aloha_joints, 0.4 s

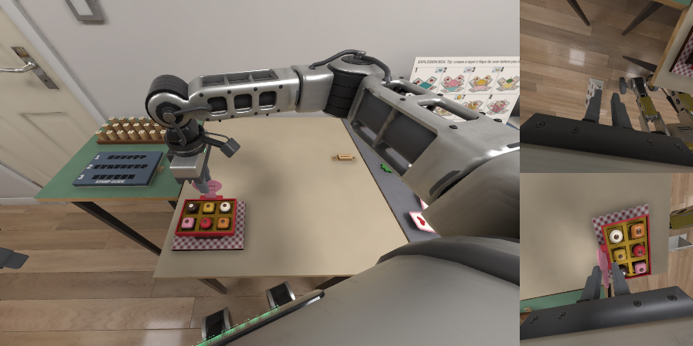R joints 86 13 -89 97 -93 91 13, 394 14 923, 0 0 -100, -94 33 0, 20. L joints 89 85 -85 128 -88 93 -157, 321 339 956, 0 0 -100, -33 -94 0, 18. Torso joints 396. Base. Head -20 50. Camera 112 -26 1265, 60 -22 -77, -34 -94 0
[1.546, 1.492, -1.489, 2.226, -1.539, 1.615, -2.741, 0.16, 1.508, 0.228, -1.558, 1.693, -1.630, 1.581, 0.228, 0.18, 0.396, 0.000, 0.000, 0.000, -0.347, 0.874]

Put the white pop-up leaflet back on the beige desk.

[1.546, 1.492, -1.488, 2.227, -1.539, 1.616, -2.740, 0.16, 1.567, 0.359, -1.496, 1.808, -1.554, 1.645, 0.213, 0.18, 0.396, 0.000, 0.000, 0.000, -0.344, 0.874]
